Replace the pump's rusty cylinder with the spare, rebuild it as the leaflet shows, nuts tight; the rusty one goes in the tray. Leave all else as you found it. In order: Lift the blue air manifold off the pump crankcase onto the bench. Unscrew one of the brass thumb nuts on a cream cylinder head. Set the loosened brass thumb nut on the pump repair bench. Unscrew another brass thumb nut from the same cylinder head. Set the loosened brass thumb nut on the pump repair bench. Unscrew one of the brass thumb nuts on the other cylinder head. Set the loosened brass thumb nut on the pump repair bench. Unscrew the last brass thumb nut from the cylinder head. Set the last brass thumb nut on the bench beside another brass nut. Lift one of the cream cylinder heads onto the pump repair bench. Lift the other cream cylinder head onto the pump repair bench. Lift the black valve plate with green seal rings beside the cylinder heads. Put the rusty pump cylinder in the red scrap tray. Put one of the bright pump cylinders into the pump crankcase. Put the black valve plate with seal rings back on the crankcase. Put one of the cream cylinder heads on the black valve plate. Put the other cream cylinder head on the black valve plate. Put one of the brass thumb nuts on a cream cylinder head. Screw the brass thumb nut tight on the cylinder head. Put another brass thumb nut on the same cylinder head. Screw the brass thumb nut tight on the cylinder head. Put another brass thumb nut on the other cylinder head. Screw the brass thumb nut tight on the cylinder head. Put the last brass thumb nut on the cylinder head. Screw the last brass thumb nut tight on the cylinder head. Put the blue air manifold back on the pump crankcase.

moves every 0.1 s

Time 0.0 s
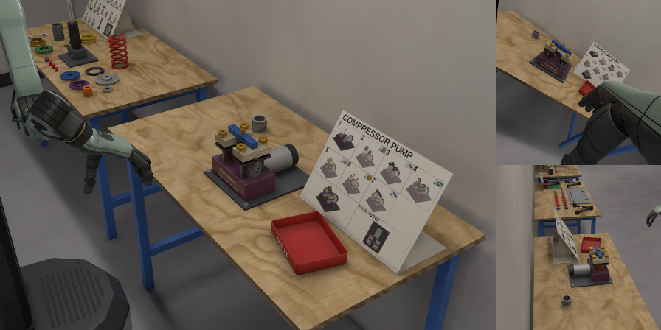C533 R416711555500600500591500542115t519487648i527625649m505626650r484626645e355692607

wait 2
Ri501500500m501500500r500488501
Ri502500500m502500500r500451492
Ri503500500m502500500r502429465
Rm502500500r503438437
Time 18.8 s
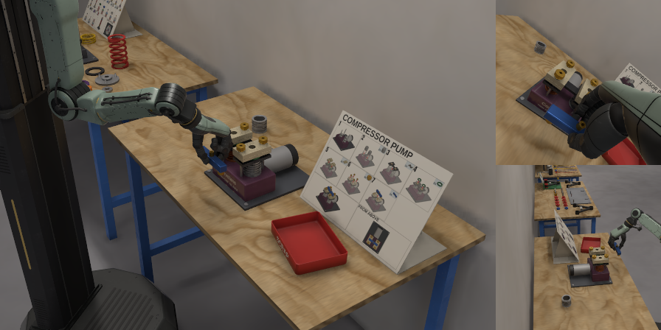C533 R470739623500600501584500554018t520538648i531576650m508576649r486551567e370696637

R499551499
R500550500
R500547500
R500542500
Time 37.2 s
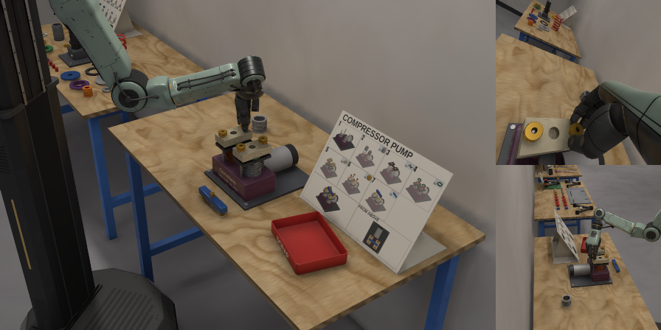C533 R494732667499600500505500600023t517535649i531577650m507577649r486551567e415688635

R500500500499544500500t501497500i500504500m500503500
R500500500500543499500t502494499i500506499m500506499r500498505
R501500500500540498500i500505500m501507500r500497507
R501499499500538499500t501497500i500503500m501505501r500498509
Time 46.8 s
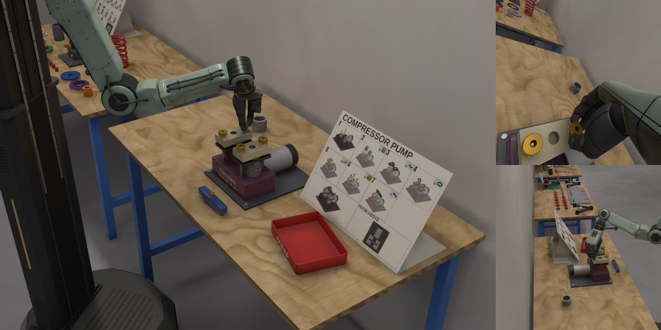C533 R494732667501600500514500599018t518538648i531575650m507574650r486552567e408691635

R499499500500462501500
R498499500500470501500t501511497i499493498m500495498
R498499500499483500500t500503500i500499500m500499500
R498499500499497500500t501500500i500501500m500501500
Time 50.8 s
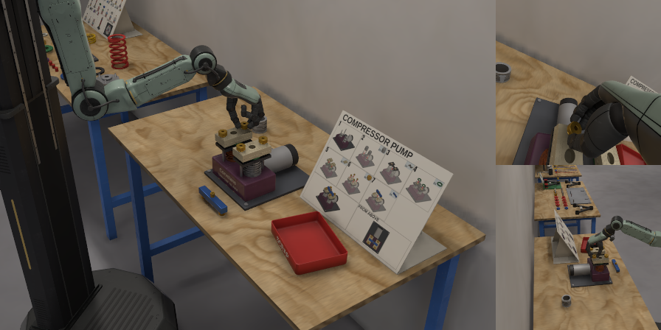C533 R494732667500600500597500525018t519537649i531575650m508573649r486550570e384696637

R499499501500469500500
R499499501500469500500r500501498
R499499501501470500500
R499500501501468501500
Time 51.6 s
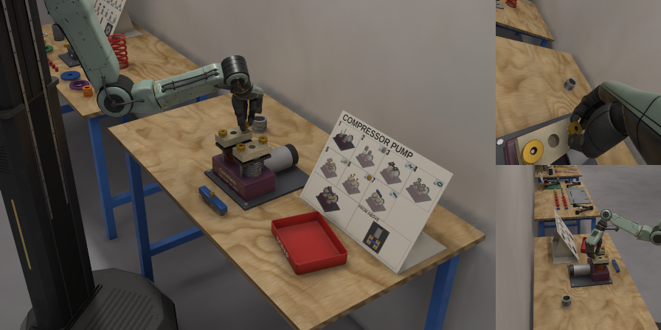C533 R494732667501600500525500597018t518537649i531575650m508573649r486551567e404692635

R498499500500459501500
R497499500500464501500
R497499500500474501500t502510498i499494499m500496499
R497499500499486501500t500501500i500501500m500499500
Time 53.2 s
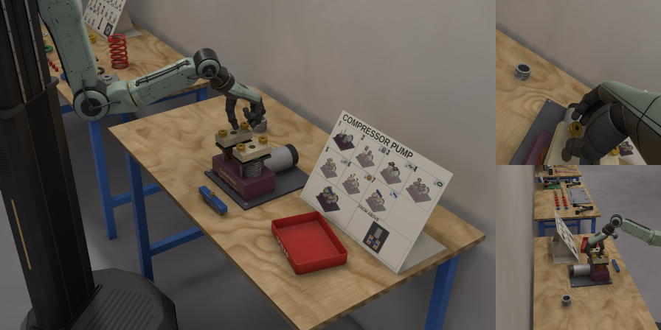C533 R493732667500600500593500536035t519529649i531583650m508583650r486549579e386695636

R501499500499531499500
R500500500500531499500
R500499500500531500500
R501499500500531500500r500499501
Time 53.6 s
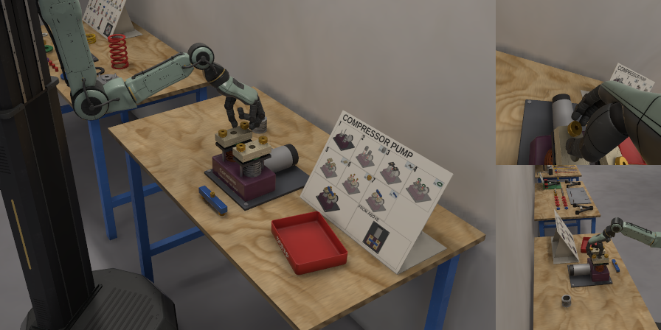C533 R493732667500600501599500490035t519529649i531583650m508583650r486549579e384696637

R501500500499532500500
R500500500499533500500
R501499501499535500500
R500500501499536500500
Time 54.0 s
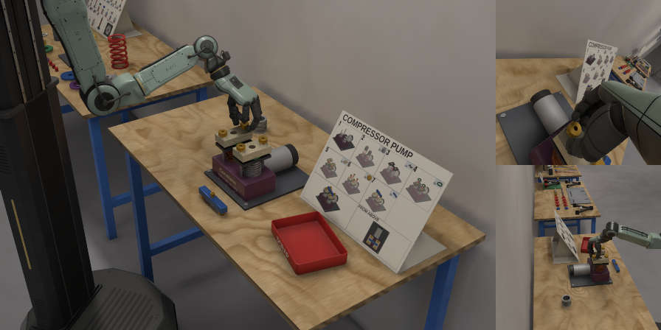C533 R494732667500600500581500442035t519529649i531583650m508583650r486548580e391695642

R500500500500537500500t501503500i500496500m500497500
R501500500500535501500t501506500i500493500m500494500
R501499500499530501500t500509500
R500499500499519501500t500505500i500493500m500494500
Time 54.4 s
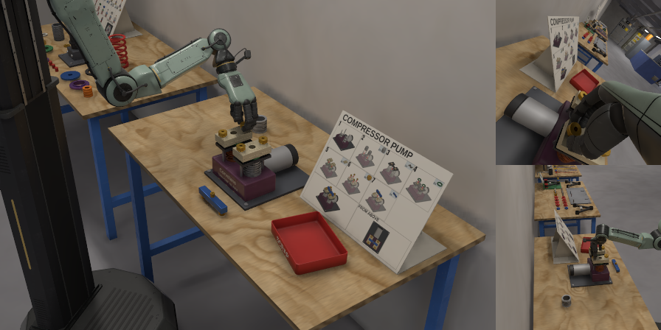C533 R494732667501600500545500411024t519534649i531577650m508577650r486548580e402692650

R500499500500508501500t500499500i500495500m500494500
Rt501504499i499496499m500498499r500500499
Rt502512496i499494497m499496497r500500497
Rt502515496i499494497r500500496
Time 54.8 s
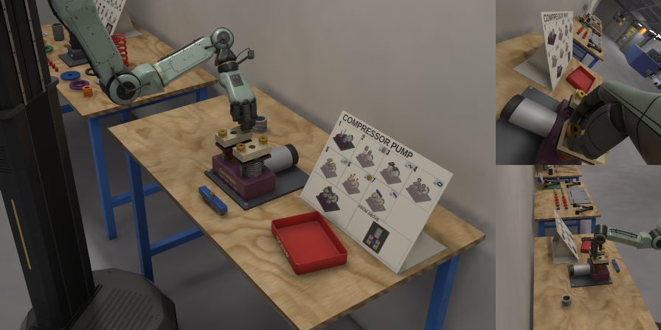C533 R494732667500600500541500409020t519535648i531575650m508573649r486548578e404691651

Rt501509498i499496499m500499500
R500499500500497500500t502511498i499494499m500498500r500500496
R500499499500486500500t502512497i498493498m500497499
R500500499500473500500m500496498r500500497
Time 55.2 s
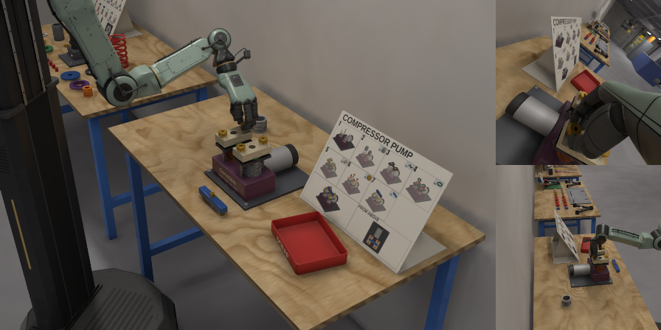C533 R494732667499600500555500416019t519536649i531575650m508573649r486548574e402692649

R500500499500465499500t501515496i499490497m500495498r500501497
R500500500500462499500t501517495m500495498r500501497
R500500500500462500500t501519495i498488497m500493498r500501497
R500500500501464500500r500501497
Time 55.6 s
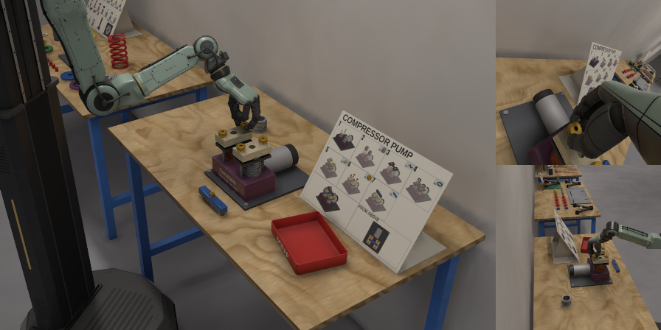C533 R494732667499600499591501458018t520537649i531575650m508573649r486549570e390695642

R500500500501467499500t501519494
R499500500501468499500i498488496r500501498
R499500500501468499500
R499500500500469500500r500502499
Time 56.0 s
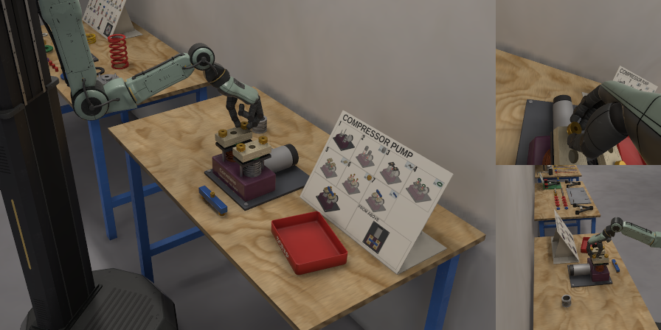C533 R494732667500600500600500506018t520537648i531575651m508573649r486550568e384696637

R499500500500470500500
R499500500501470500500
R499500500501469500500
R499500500501469500500
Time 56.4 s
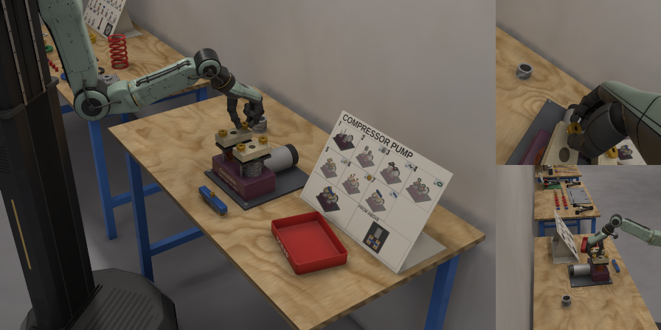C533 R494732667501600500587499550018t520538648i531575651m508573649r486552568e386695636

R499500500500469501500
R499500501500467501500
R498500500500464501500t500517495
R499500500500462501500
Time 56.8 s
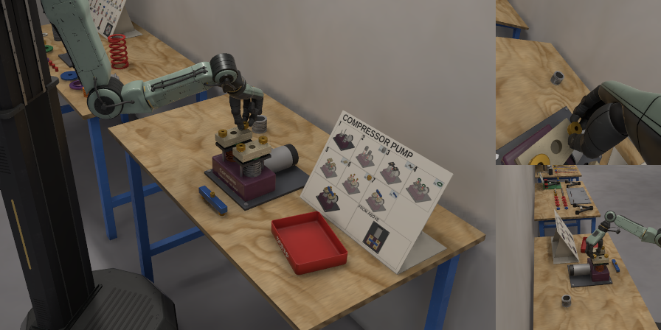C533 R494732667501600500550500587018t518538648i531575650m508574649r486552568e397694635

R499500500500460501500
R499500500500458501500
R499500500500460501500
R499500499500466501500
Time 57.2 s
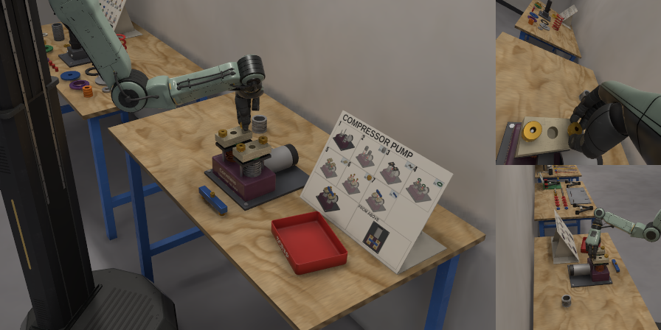C533 R494732668501600500491500600018t517537648i531575650m508573649r486552568e415688635

R498498499500479501500t503518494m500491496
R498495499
hold
hold
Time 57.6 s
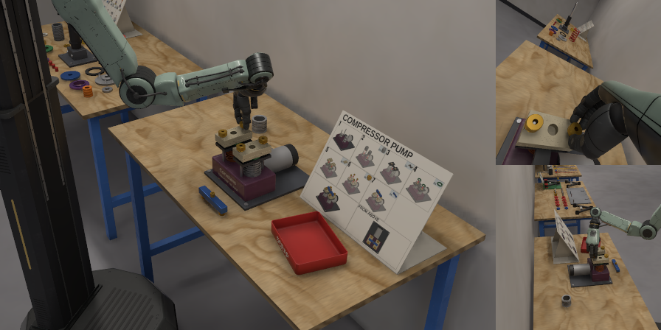C533 R494731668500600500479500598018t517537648i531574650m508573649r486552568e420686636

hold
R500493499500503500500t504519495m499492497
R500486500500506500500
R499477503500512500500
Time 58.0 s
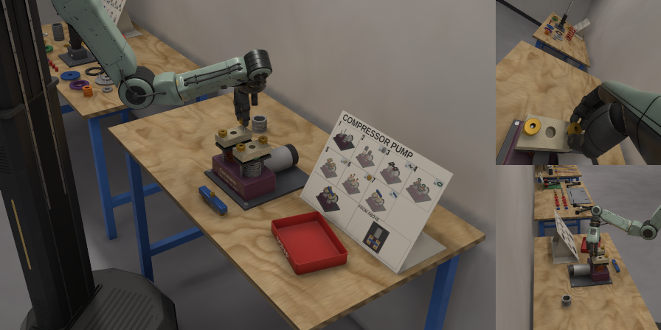C533 R494727668500600500485500599018t519537649i531574650m508572649r486552568e420686636

R499472508500516500500
R500479520500517500500
R501491532500518500500
R500501538500519500500
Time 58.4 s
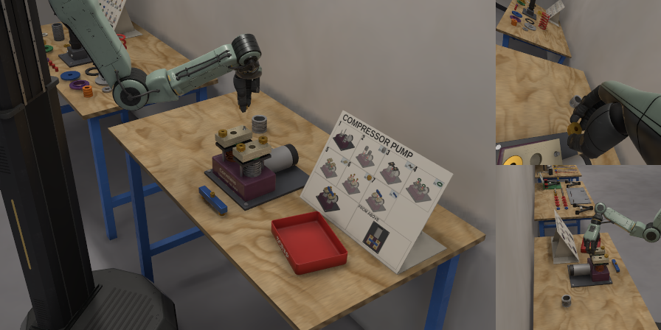C533 R494720678500600500512500599018t519537649i531574650m507572649r486552568e415688638

R499505538500518500500
R498511536500518500500
R499516533501519499500
R499522530501519499500
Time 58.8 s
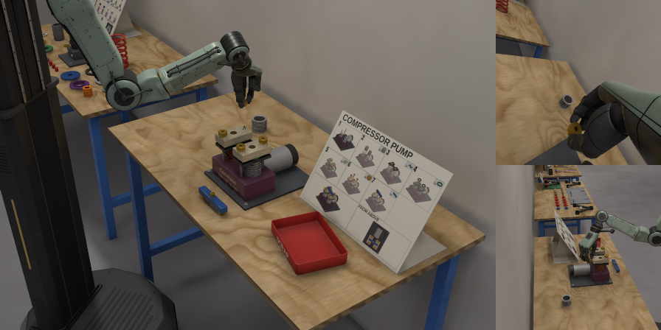C533 R493725693499600500539501592018t519537649i531574650m507572649r486552568e408691642

R500527526500518499500
R500532520500518499500
R500535514501518499500
R499537508501519498500
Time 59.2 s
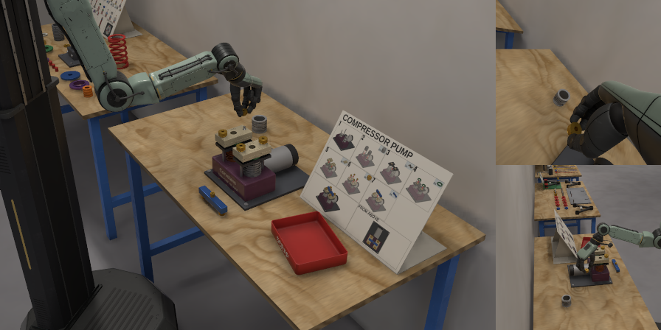C533 R493739701499600500563501578018t519537649i531574650m507572649r486552568e400693644

R499538504500519498500
R499539502500518499500
R500538501500518499500
R500539500500519499500
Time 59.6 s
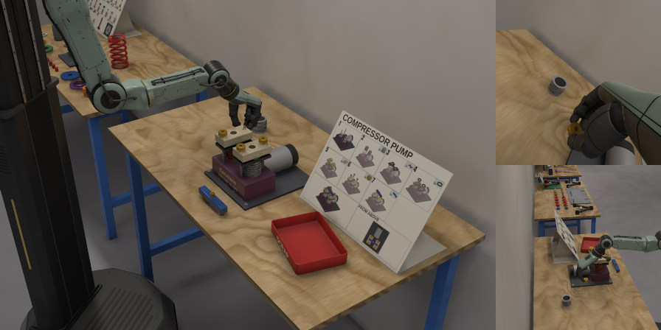C533 R493756702499600500582501557018t519537649i531574650m507572649r486552568e395694643

R500538499500518499500
R500535499500516499500t501519494
R500531499500514499500
R500524500500510499500
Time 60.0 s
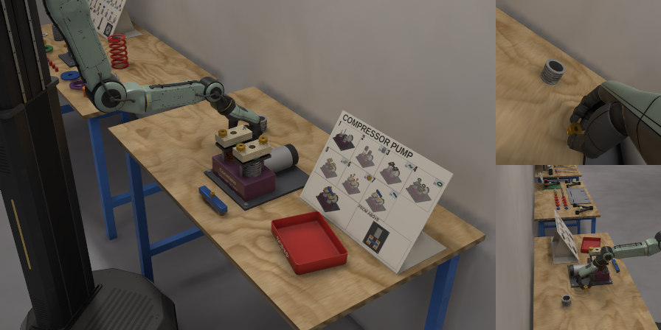C533 R493771702499600500593501537018t519537649i531574650m507572649r486552568e394694645

R500517500500505499500t501514496i498491497m500495498
R500510500t500505499i499497499m500498499
Rt500499500i500501500m500501500
R500501499
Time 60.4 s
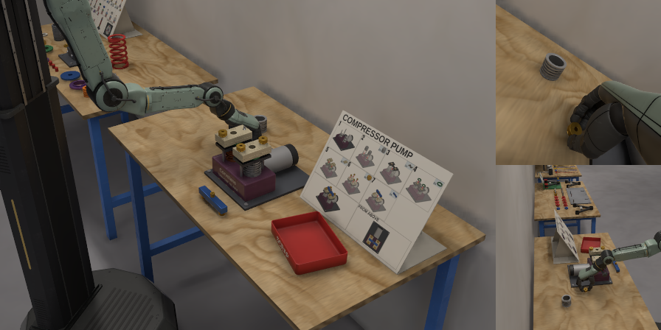C533 R493774702500600501594500534021t518535649i531576650m507573649r486552568e395694646

Ri500501500m500501500
Rt500499500m500501500
Rt500497500i500503500m500503500
Rt501493500i500508500m500508500r500499503
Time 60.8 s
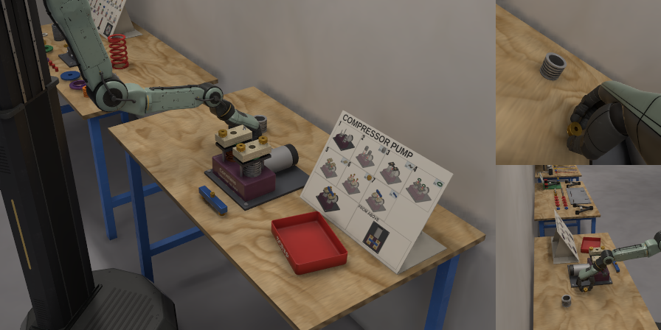C533 R493775702500600500594500535025t518533649i531578650m507576649r486552568e395694646

Rt501492500i500510499m500510500r500499506
Rt501495500i500506500r500499506
Ri500502500m501504501r500499506
R500499500500501500500r500499505
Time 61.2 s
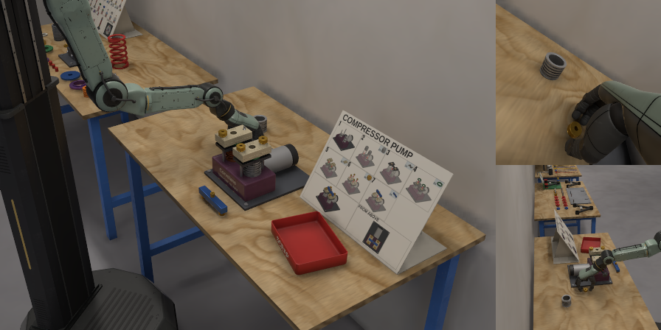C533 R493775702500600500594500534039t519527649i531586650m508585650r486550575e395694646

R500493500500503500500r500498505
R499484500500506500500t500501500i500499500
R500473500500511500500r500499502
R500464500499515500500
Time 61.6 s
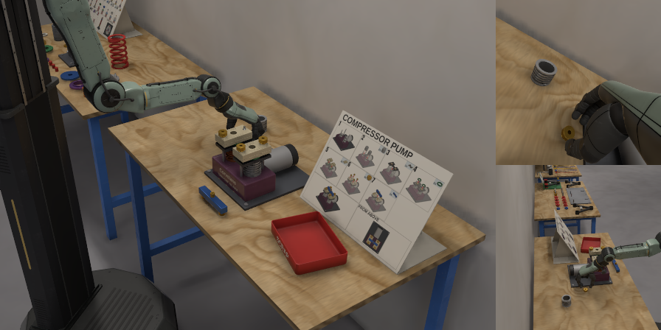C533 R493766702500600501598500522038t519528649i531585650m508585650r486549579e393694645

R500458501499517500500
R500455501500518500500
R501454500500519501500
R500454498499519501500
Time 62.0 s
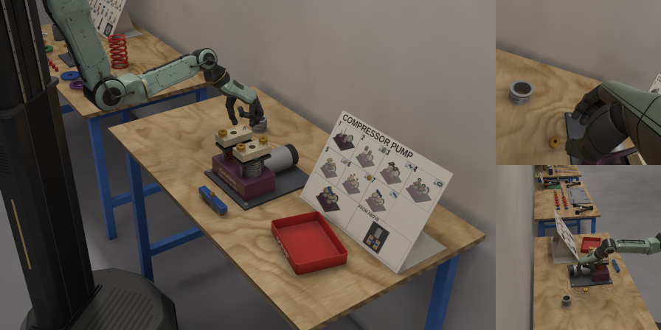C533 R493746702500600501600500494038t520528649i531584650m508585650r486549579e393694647

R499454495499519500500
R497455491499519501500
R494458483500519501500
R492463476500518501500
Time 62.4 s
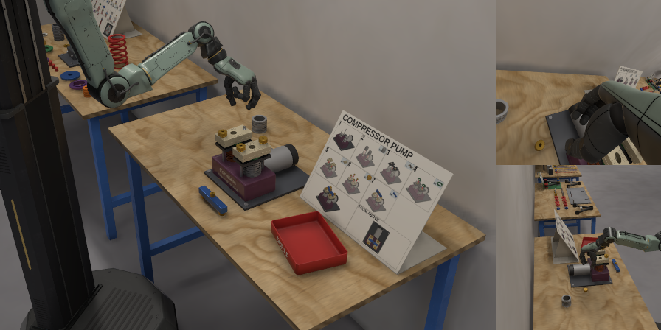C533 R491727696501600501594500466038t520528649i531584650m508585650r486549579e395693650

R489471468499519501500
R487478462499519501500
R486486458499519501500
R485492457499519501500
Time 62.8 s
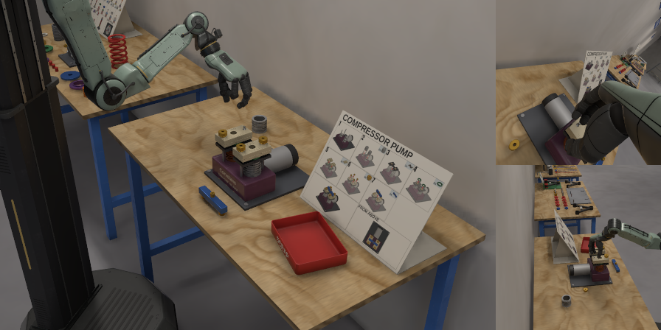C533 R485719680501600501581500441038t520528649i531584650m508585650r486549579e393694647

R485497456499519501500
R485500456499519501500
R486505458499519501500
R487510463499518501500
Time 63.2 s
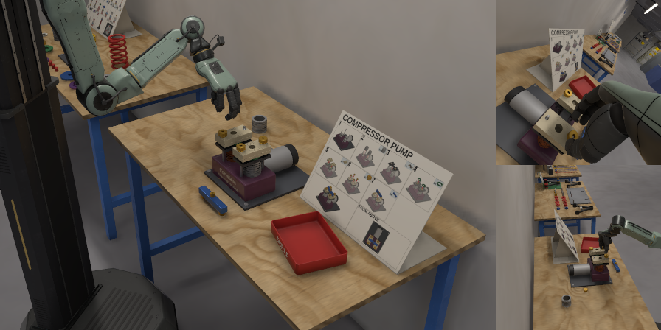C533 R478720661501600501560501420038t520528649i531584650m508585650r486549579e389695642

R492522476499517501500
R497532489499516500500t500502500i500497500m500498500
R499530497499511500500t500505500i500493500m500494500
R500520500499505501500t500509500i500490500m500491500
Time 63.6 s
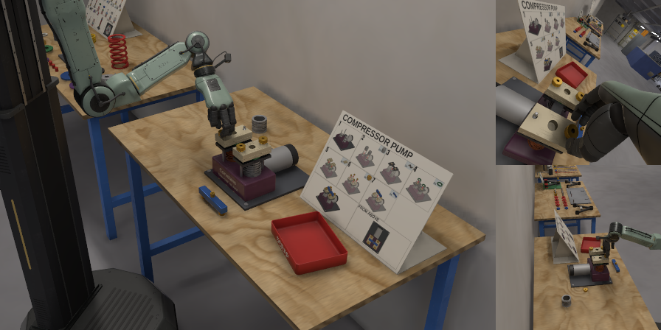C533 R477731656500600500544500410031t520531649i531580650m508582650r486549579e387695641

R500510500t500511500i500494500m500489500
Rt500504500i500493500m500494500
Rt500500499i500498499m500499499
Rt501507497i499494498m500498498r500500499
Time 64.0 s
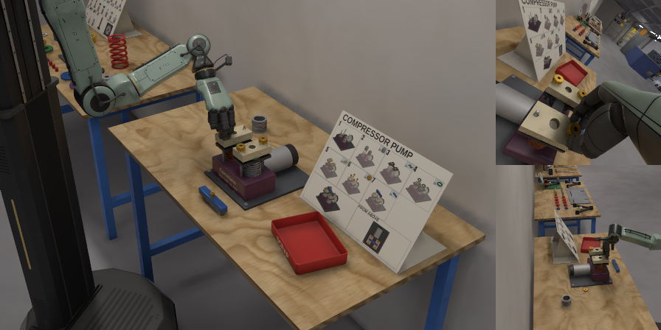C533 R477733656500600500543500410022t520534649i532575650m508574650r486549579e387695641

Rt501514496i498492497m499495497r500500496
Rt501511498i499494499m499497499
R500499500500493500500t501509498i499495499r500500496
R500500500500480500500t501511497i499494498m500498499r500500497
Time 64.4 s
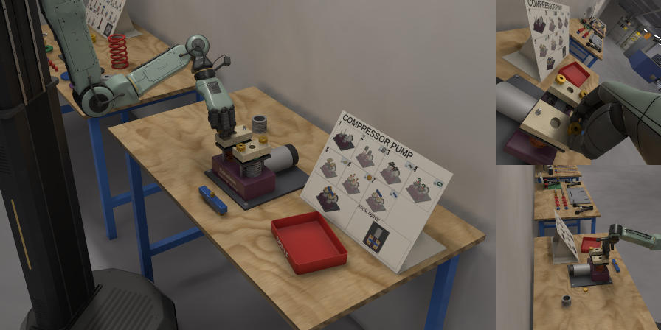C533 R477733657499600500551500414019t520536648i531574650m507573649r486549575e386695640

R499500499500470499500t501512497i499493498m500496499r500500497
R499500499500465499500t501513497r500501497
R500500499500463500500t501516496i498491497m500495498r500501497
R500500499501464500500t500517495i498490497m500494497r500501497
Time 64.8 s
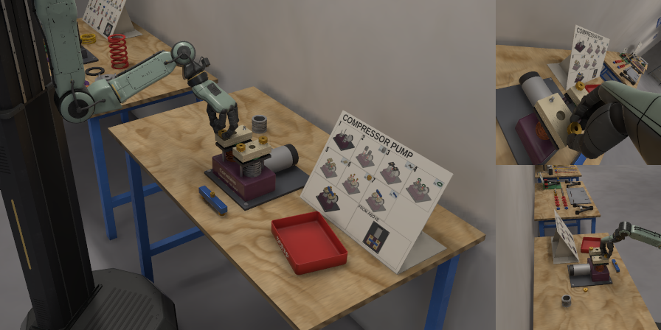C533 R477733657499600500588501452018t521537648i531575650m508573649r486550571e374696634

R500500499501468499500r500501497
R500500499500470499500r500501497
R499500500500471499500r500501498
R499499500501472499500
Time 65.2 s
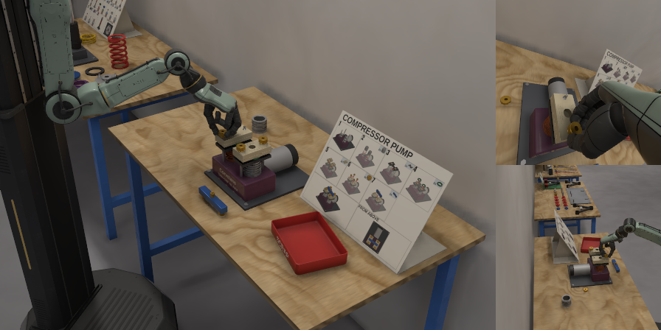C533 R477733657500600499600500495018t520537648i531575650m508573649r486551568e366696632

R500499500501472500500
R500500500500472500500
R500500500500472500500
R499500500501472500500
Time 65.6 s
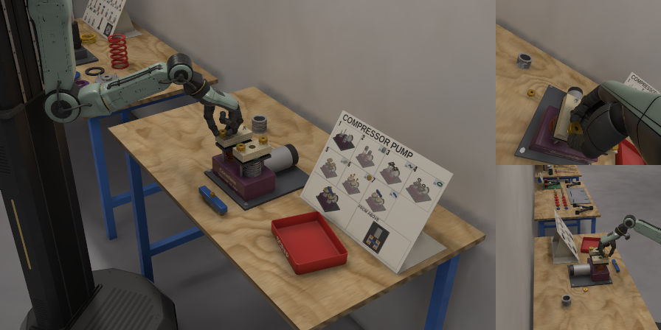C533 R477733656500600500593500537018t520537648i531575650m508573649r486551568e367696633

R499500500501471500500
R499500500500470500500
R499500500500467501500
R499500500500465501500
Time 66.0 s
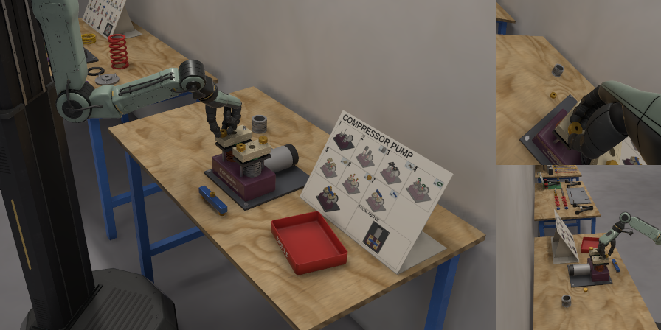C533 R477733656500600500565500576018t519538648i531575650m508574649r486551568e376696634

R499500500500462501500
R499500500500458501500
R499500500500456500500
R499499500500461500500
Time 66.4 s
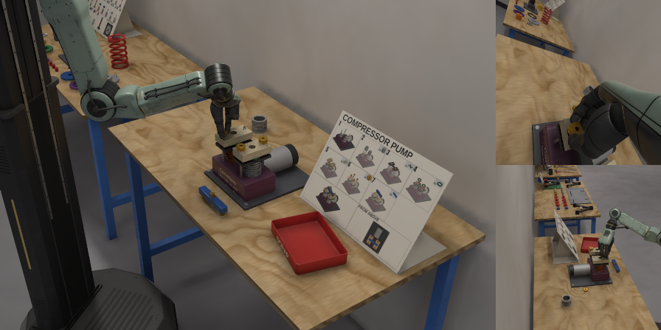C533 R477733657501600501507499600018t518537648i531574650m508574649r486551568e394694633

R499499500499469501500t501511497i498493498m500494498r500501500
R499499500499481501500t500503499i500498499m500498499r500501500
R498499500500495501500t500499500i500501500m500501500r500499500
R498500499500513501500r500499500
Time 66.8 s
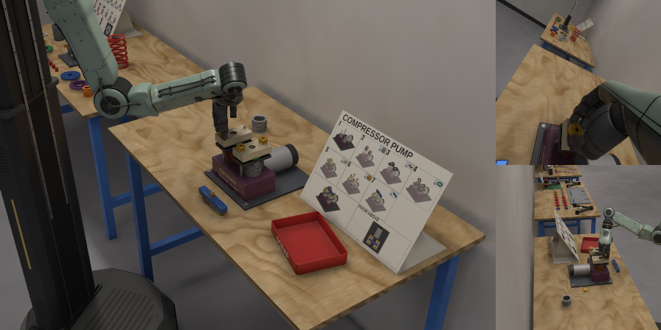C533 R477733657500600500487500599021t518535648i531575650m508575649r486551568e403692633

R499500499500528500500t501500500i500501500m500501500
R499500500500539499500t501500500i500502500m500501500
R500500500500545500500t501497500i500504500m500503500
R500499499500545500500t501494500i500508500m500506500r500499504
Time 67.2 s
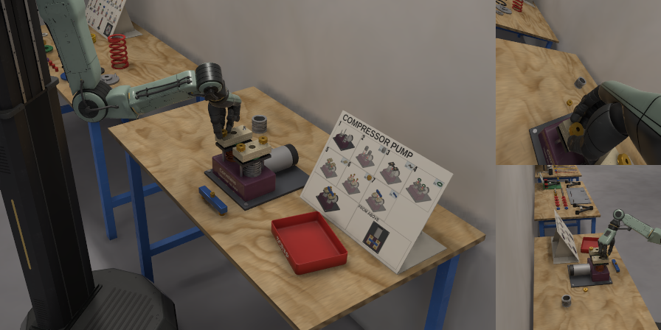C533 R477733657499600500544500590026t518534648i531578650m508579649r486551568e388695633

R501499499499541499500i500506500m500506500r500499506
R501499500499538498500t501497500r500497508
R501499500500535498500m500501500r500499507
R500499500500532498500r500499506
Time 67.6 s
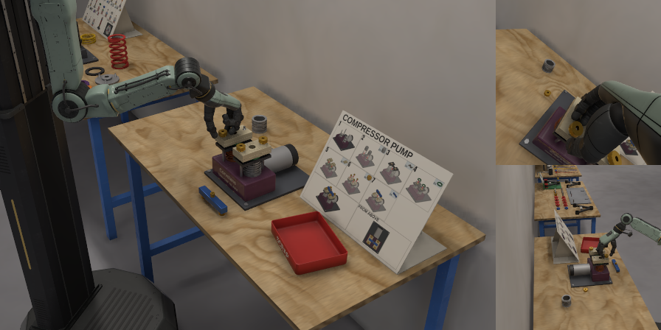C533 R477733657499600500584501554035t519530648i531583650m508584650r486548577e372696634

R501498500500531498500
R501498500500530498500i499500500r500500502
R501499500500529499500
R501499500500528499500
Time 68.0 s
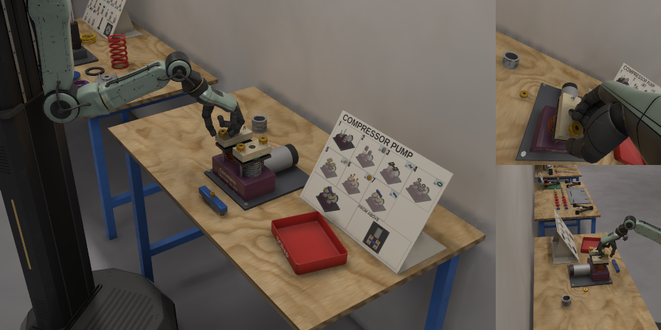C533 R477733657499600500599501512035t519530648i530583650m508583649r486548580e366695633

R501499500500528499500
R500499500500528499500
R500499500500529499500
R501500500499530500500
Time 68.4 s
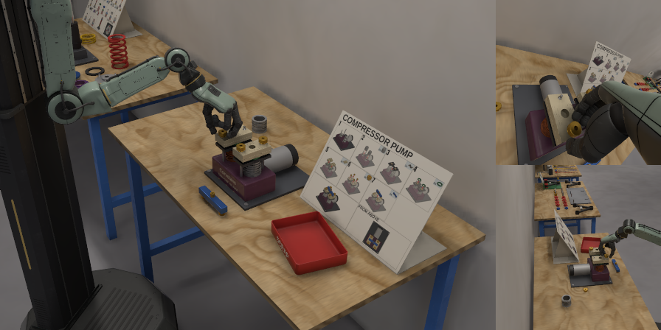C533 R477733656500600501595500469035t519530648i530583650m508583649r486548580e367696631

R501500500499531501500
R501500501500533500500
R500500501500537500500
R500499500500538501500t500501501i500497500m500499501
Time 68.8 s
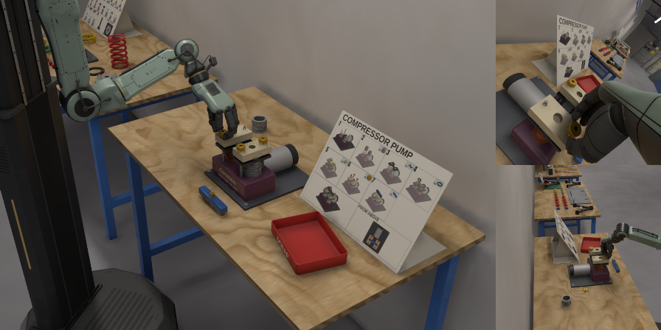C533 R477733656501600500566500425035t519530648i530583650m508583649r486548580e378696635

R501499500500536501500t500504501i500494500m500495501
R501500500500530501500t500508500i500491500m500492500
R500500501499519501500t500506500i500494500m500494500
R500500500500505501500t500501500i500494500m500494500
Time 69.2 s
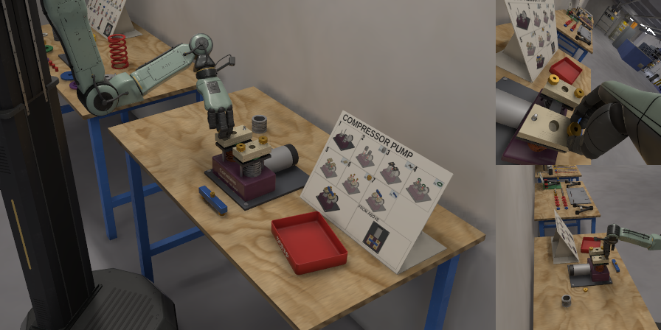C533 R477733657501600500534499406023t519534649i530576650m508576650r486548580e389695642

R500500500500487501500t501502499i500498499m500499499
R500500499500473501500t502509497i500495498m500497498r500500498
R500500500500465501500t502517495i499493497m500495497r500500496
R500499500500461500500t501520494i499490497m500493497
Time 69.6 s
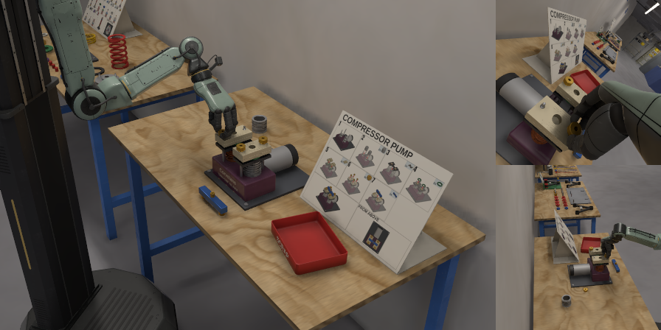C533 R477733657499600500569500428020t520536648i531575650m508573649r486548577e381696637

R500499500501461499500r500500496
R500499500501465499500t501518495i498489497r500500497
R500499500500468499500r500500497
R500499500500469499500r500501497
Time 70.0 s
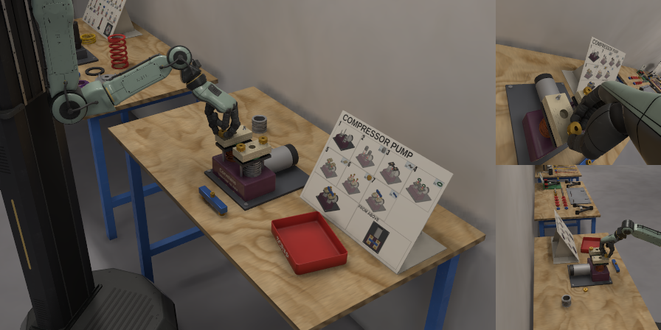C533 R477733656499600499596500472019t519537648i531575650m508573649r486548573e370696632

R500499500501470499500r500501497
R500499500501472499500
R499499500501473500500r500501497
R499499500500473500500
